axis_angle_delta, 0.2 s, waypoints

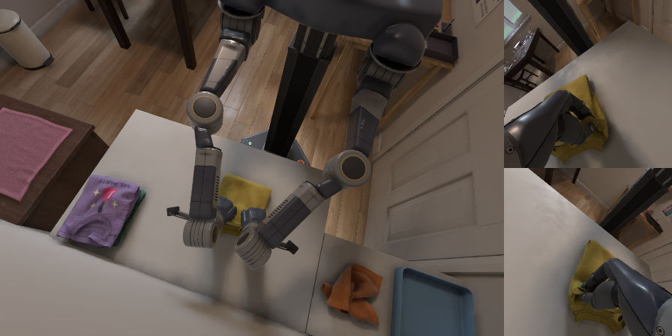R 555 -81 825, 10 0 -99, -99 2 -10, 1, tips 16 36 126, 22 52 126, 4 52 126, -13 48 122, -28 49 110. L 542 52 825, 10 2 -99, 97 24 10, 1, tips 15 -41 123, 21 -57 125, 4 -57 125, -12 -52 122, -27 -54 109. Base. Camera 696 38 1615, -41 -9 -91, -37 92 7

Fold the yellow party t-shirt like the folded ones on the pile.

right position: 0.9 -0.2 0.0; rotation: -0.03 -1.00 0.00 3.1; gripper: 0.0; thumb: 0.0 1.2 -0.4; index: -0.1 -0.4 -0.2; middle: 0.0 -0.2 -0.2; ring: 0.0 0.3 0.0; little: 0.0 0.3 0.0
left position: 0.5 0.1 0.0; rotation: 0.19 -0.98 0.00 2.8; gripper: 0.0; thumb: 0.0 0.0 -0.1; index: 0.0 0.1 0.0; middle: 0.0 -0.1 0.0; ring: 0.0 -0.4 0.0; little: -0.1 -0.5 0.0
base: 0.0 0.0 0.0
